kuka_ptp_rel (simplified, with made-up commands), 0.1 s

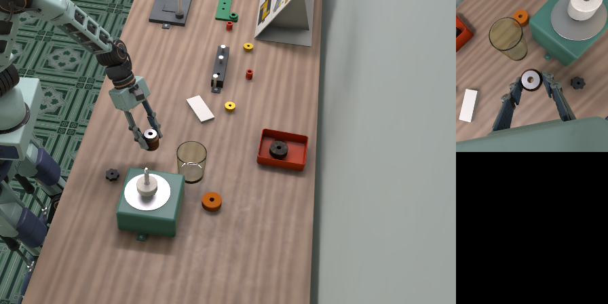R joints 29 18 45 135 -74 35 -65, 456 -17 991, 38 -30 -88, -62 -79 0, 48. Torso joints 400. Base. Camera 617 -1239 2388, 4 65 -76, 100 2 7

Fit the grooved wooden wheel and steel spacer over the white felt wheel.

PTP_REL {A1 2.94, A2 -2.65, A3 0.71, A4 -1.00, A5 5.73, A6 -0.14, A7 -5.73}
GRIP(38.5)
